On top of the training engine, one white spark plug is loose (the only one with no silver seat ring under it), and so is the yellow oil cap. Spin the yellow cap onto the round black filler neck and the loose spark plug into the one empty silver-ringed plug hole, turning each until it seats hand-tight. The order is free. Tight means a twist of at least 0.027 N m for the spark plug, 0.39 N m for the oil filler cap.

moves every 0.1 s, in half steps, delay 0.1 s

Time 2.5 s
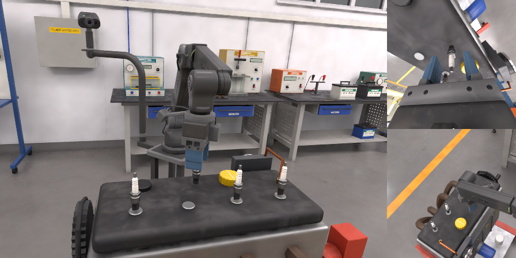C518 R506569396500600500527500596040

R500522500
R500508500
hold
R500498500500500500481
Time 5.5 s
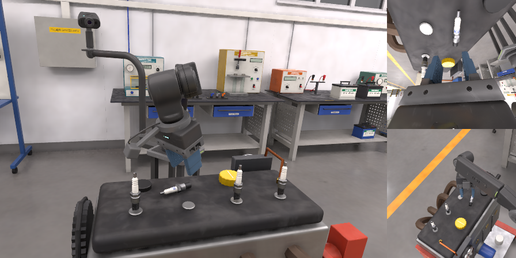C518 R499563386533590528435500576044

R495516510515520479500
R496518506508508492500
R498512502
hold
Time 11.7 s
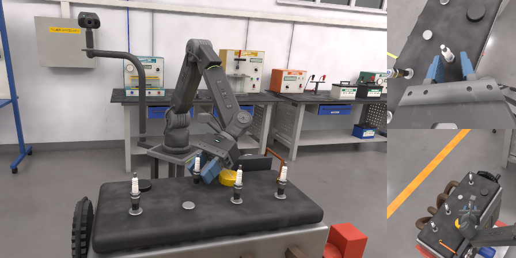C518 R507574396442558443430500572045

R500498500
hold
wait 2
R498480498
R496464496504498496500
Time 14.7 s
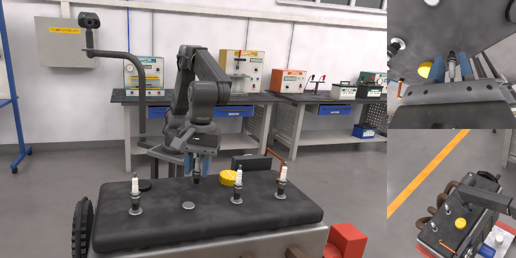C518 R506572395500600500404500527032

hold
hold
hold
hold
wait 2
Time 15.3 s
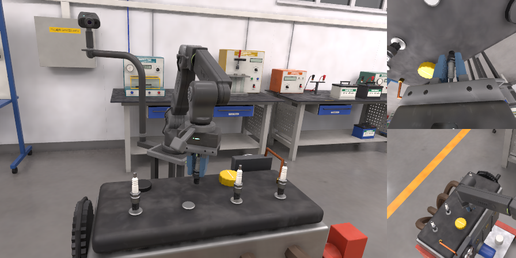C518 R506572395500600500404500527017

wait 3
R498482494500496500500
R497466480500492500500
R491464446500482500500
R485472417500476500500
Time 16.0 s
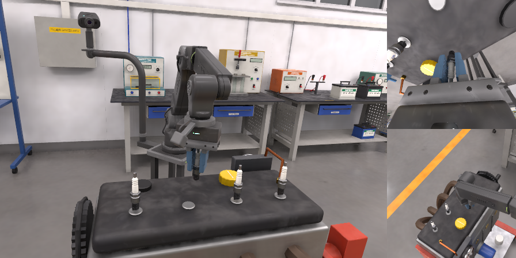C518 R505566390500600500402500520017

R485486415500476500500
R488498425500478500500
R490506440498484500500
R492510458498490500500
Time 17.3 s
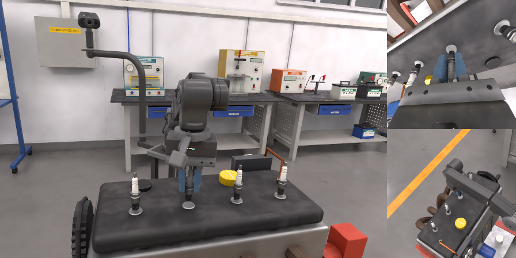C518 R502569371500600500400500503018

R500504498500556500500
R500504498500582500500
R500504498500602500500
R500504498500610500500
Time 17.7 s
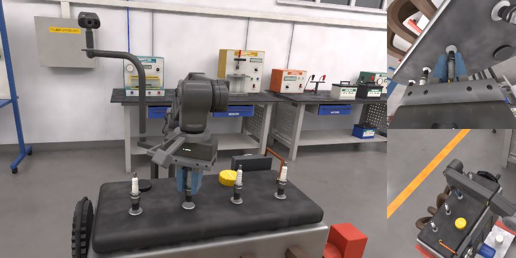C518 R502569371500600500412500548017

R500504498500612500500
R500504498500612500500
R500506498500614500500
R500506498500614500500
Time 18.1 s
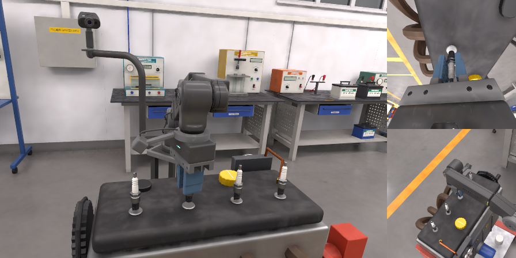C518 R502569371500600500475500597017

R500506498500612500500
R500506498500612500500
R500506498500612500500
R500506498500612500500
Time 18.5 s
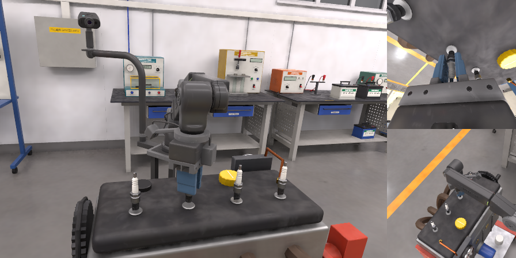C518 R502569371500600500554500584017

R500506498500614500500
R500506498500614500500
R500506498500612500500
R500506498500612500500
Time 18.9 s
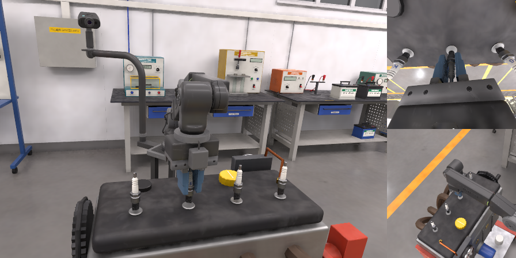C518 R502569371500600500599500517017

R500506498500612500500
R500506498500612500500
R500506498500614500500
R500506498500614500500
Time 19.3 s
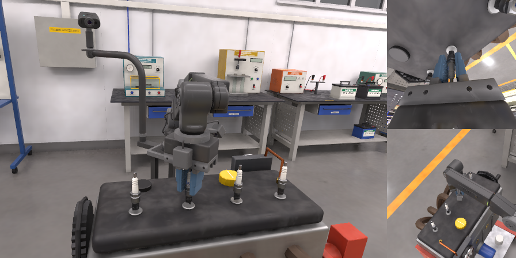C518 R502569371500600500579500439017

R500506498500612500500
R500506498500612500500
R500506498500612500500
R500506498500612500500
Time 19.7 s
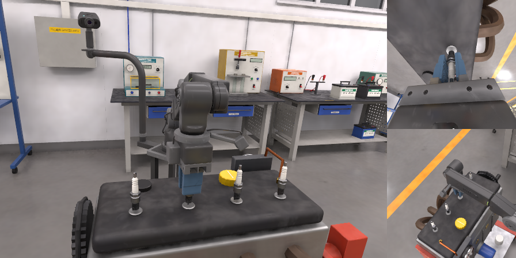C518 R502569371500600500509500400017

R500506498500612500500
R500506498500612500500
R500506498500606500500
R500506498500582500500
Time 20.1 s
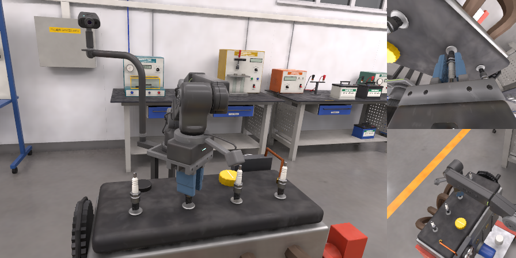C518 R502569371500600500434500425017

R500506498500556500500
R500506498500530500500
hold
hold
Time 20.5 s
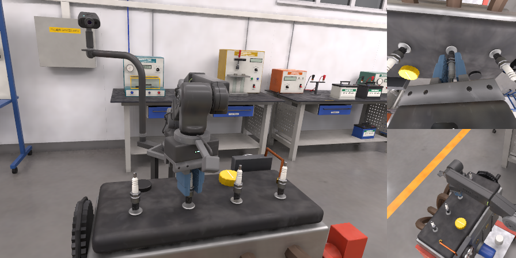C518 R502570371500600500412500453017

R500506498500500500512
hold
hold
hold
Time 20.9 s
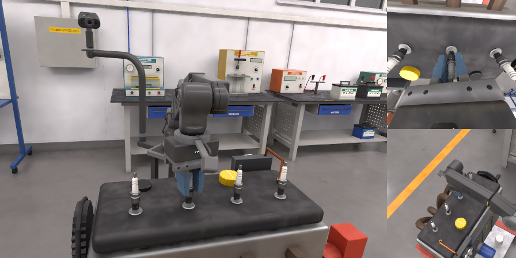C518 R502570371500600500412500453028

hold
hold
R500500500500496500500
R500498500500472500500
R500498500500444500500
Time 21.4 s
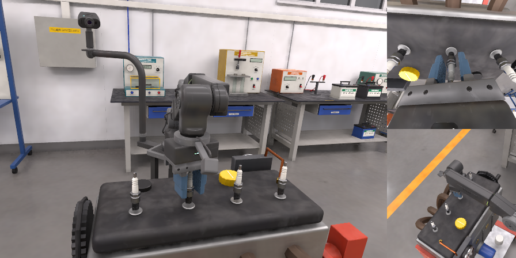C518 R502570371500600500414500450029

R500498500500416500500
R500498500500396500500
R500498500500388500500
R500498500500388500500
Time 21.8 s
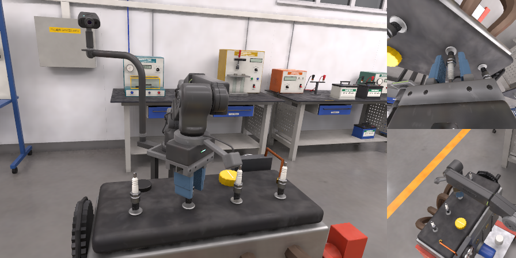C518 R502570371500600500462500407029

R500498500500388500500
R500500500500388500500
R500500500500386500500
R500500500500386500500
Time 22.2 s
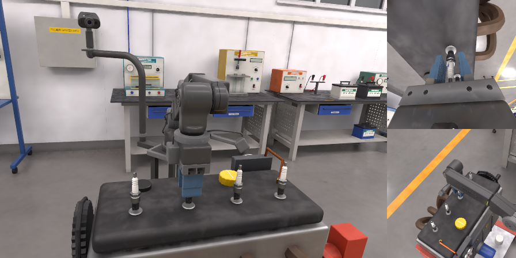C518 R502570371500600500543500410029

R500500500500388500500
R500500500500388500500
R500500500500386500500
R500500500500386500500
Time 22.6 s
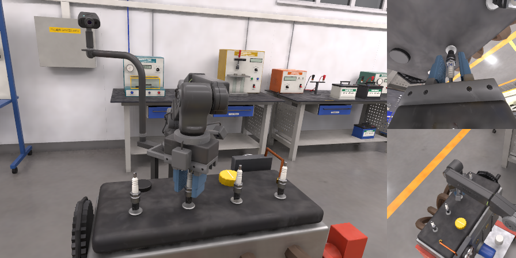C518 R502570371500600500596500472029

R500500500500388500500
R500500500500388500500
R500500500500388500500
R500500500500388500500
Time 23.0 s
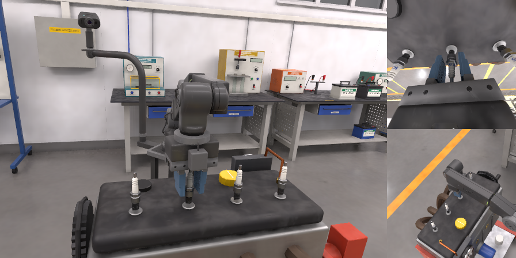C518 R502570371500600500585500552029

R500500500500388500500
R500500500500392500500
R500500500500414500500
R500500500500442502483
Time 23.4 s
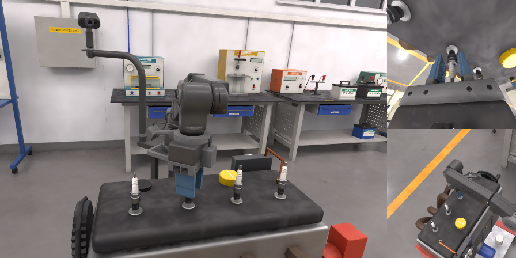C518 R502570371500600500522500598029

R500500500500470502500
hold
hold
hold
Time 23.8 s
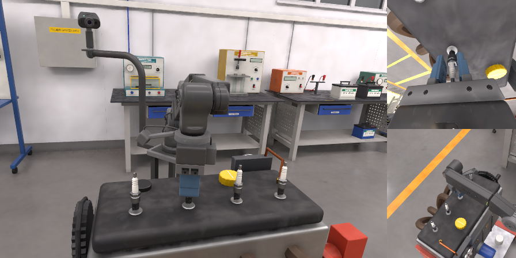C518 R502570371499600501503499600018

R500500498
R500500498498506498500
R500500498498528498494
R500500498498556500500
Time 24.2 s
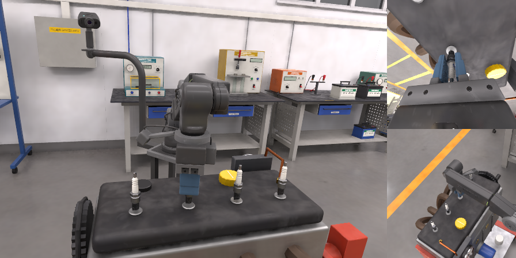C518 R502570371500600500506500600017

R500500498500586500500
R500500498500606500500
R500500498498614500500
R500500498498614500500
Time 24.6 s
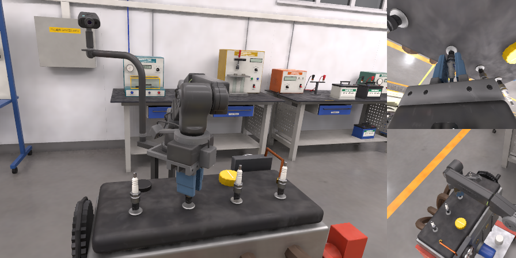C518 R502570371500600500566500575017

R500500498500614500500
R500500498500614500500
R500500498498616502500
R500500498500616502500
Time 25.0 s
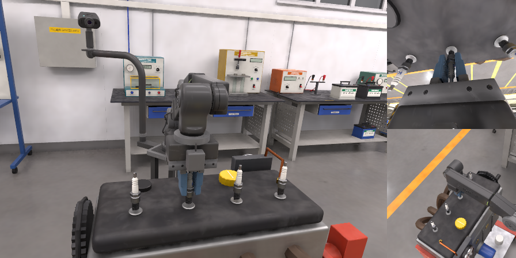C518 R502570371500600500600500501017

R500500498500614500500
R500500498498614500500
R500500498498614500500
R500500498498614500500
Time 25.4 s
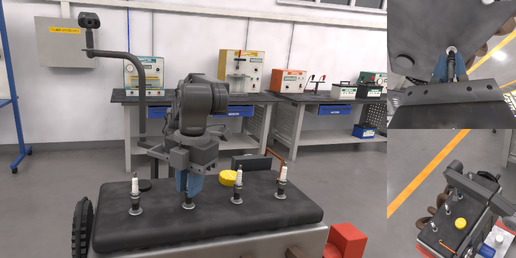C518 R502570371500600500567500426017

R500500498500614500500
R500500498500614500500
R500500498498614502500
R500500498498612502500
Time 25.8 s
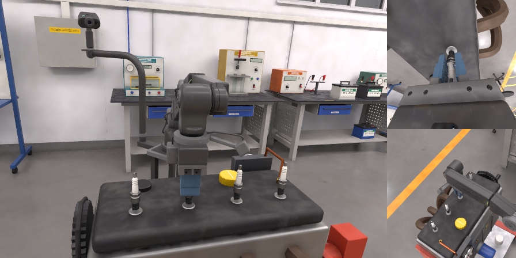C518 R502570371500600500489500401017

R500500498500602500500
R500500498500588500500
R500500498498564500500
R500500498498540500500
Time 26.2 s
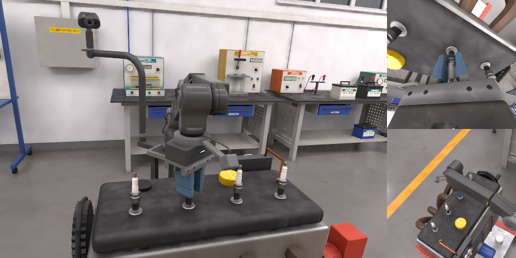C518 R502570371500600500428500431020

R500500498500520500500
hold
hold
R498500500500502500514
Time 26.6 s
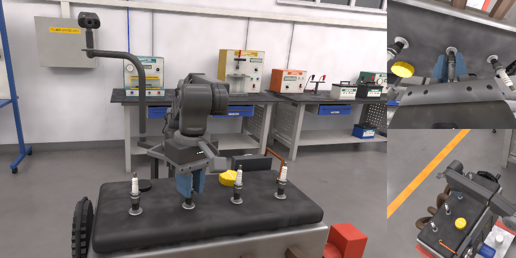C518 R502570371500600500420500440019

hold
hold
hold
hold
hold
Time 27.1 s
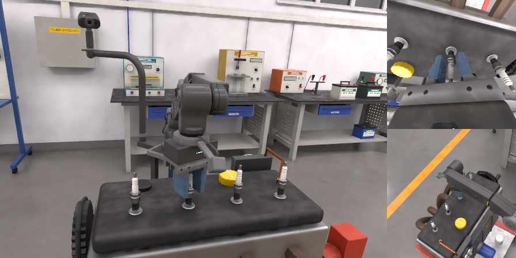C518 R502570371500600500420500441033

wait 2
R498478504500500500510
R495454510500494500524
R493436520500464500500
R494432528500428500537
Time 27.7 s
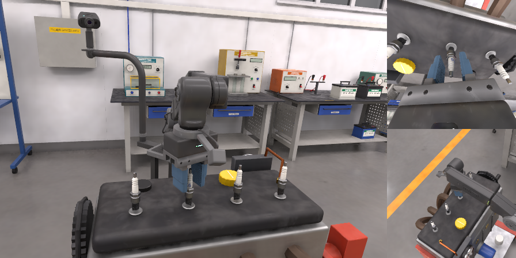C518 R501564373500600500422500437033

R502438538500402500500
R515450545500390500538
R529470548500386500500
R539488552500384500500
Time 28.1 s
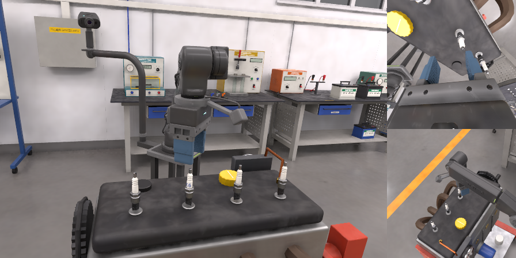C518 R503552381500600500484500401064

R545504549500384500500
R551514545500384500500
R553524541500384500500
R550530537500386500500
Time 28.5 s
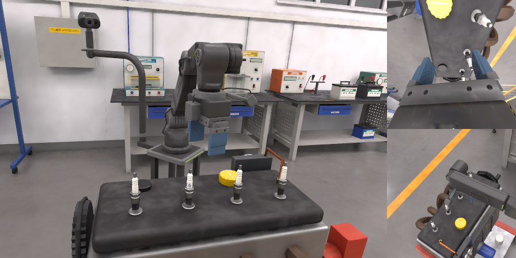C518 R513553391500600500565500424080

R548536533500386500500
R548540531500388500500
R544542527502400500500
R535542522500422500500
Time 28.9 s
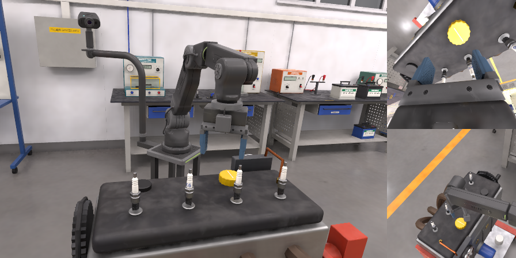C518 R523561398500600500600500497080

R523538513500456500500
R512530507500484500500
R506518504
hold
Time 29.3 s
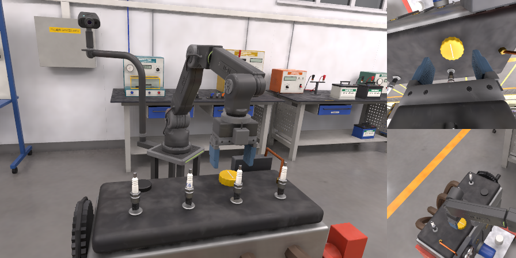C518 R528569401500600500597500525080

hold
hold
R498510498
R498522500500500500487
R500536500
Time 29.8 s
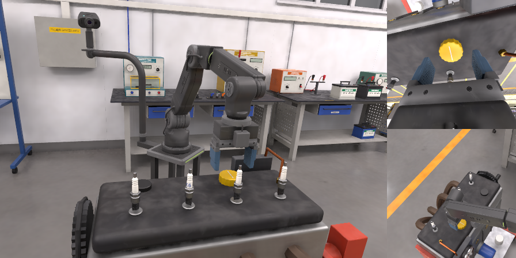C518 R528570401500600500597500525080

R500540500
R500534500
R500522500
R500510500
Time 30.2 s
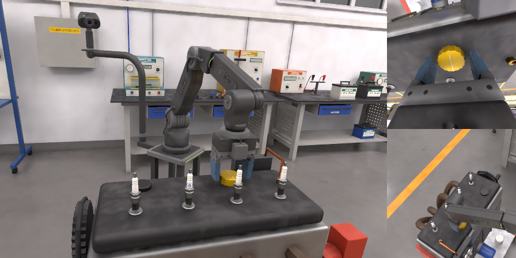C518 R528578401500600500597500525067

hold
hold
R500500500500500500460
R500500500500500500460
R500500500500500500460
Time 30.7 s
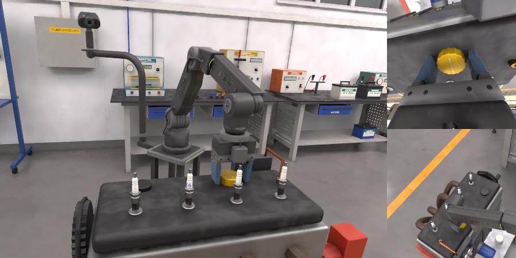C518 R528578401500600500597500525064

R500500500500500500460
R500500500500500500460
R500500500500500500490
R500500500500500500490
R500500500500500500490
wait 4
R492486498500496500500
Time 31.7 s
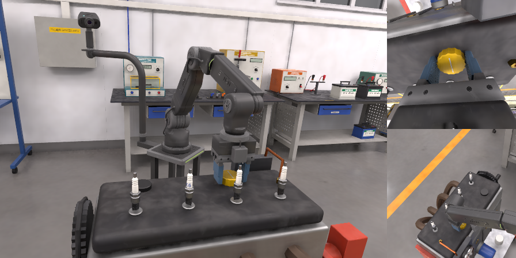C518 R528578401500600500597500525054

R480472495500484500500
R457466488500452500500
R437472484500420500500
R425478482500404500500
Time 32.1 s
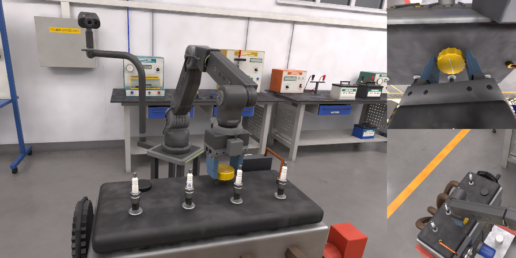C518 R519572399500600500583500555054

R423484483500398500500
R423486481500398502500
R421488481500398502500
R421492481500398500500
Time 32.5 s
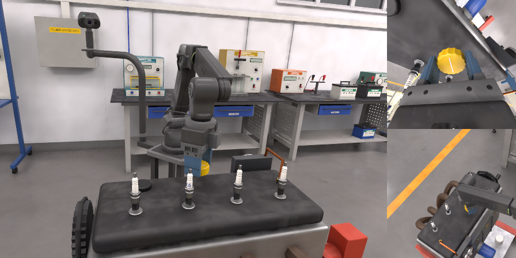C518 R502569395500600500523500597054

R421494481500398500500
R421496483500400500500
R423496483500402500500
R427498482500412500500
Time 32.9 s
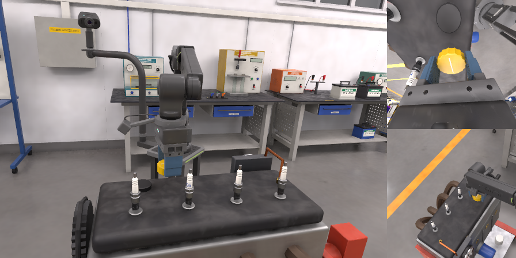C518 R485568391500600500451500587054

R437500484498428500500
R453504489498458500500
R470508494
R484504497
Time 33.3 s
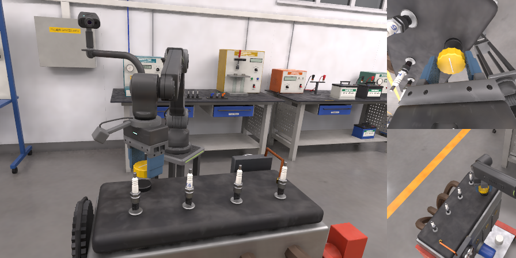C518 R475569389500600500425500566054

hold
hold
hold
R502508500
R500518500
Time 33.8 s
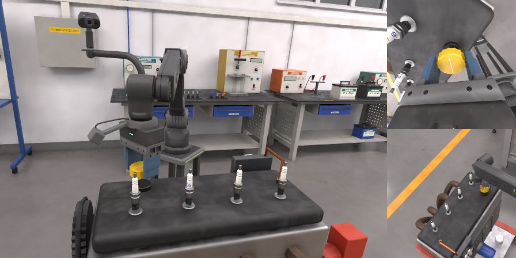C518 R474570389500600500425500566054

R500524500
R500524500
R500520500
R500512500500504500500
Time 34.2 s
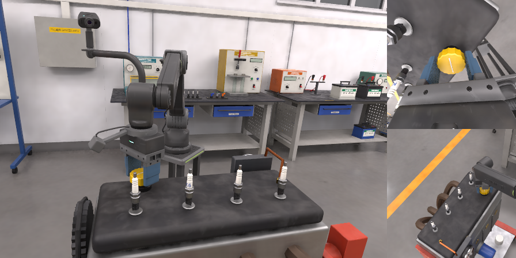C518 R474574389500600500425500566055

R500506498500528502500
R500504498500558500500
R500504498500588500500
R498504498500608500500
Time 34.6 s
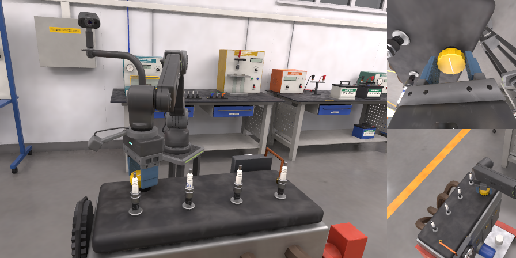C518 R474575389500600500456500590054

R498504498500618500500
R498504498500620500500
R498504498500620500500
R498504500500620500500
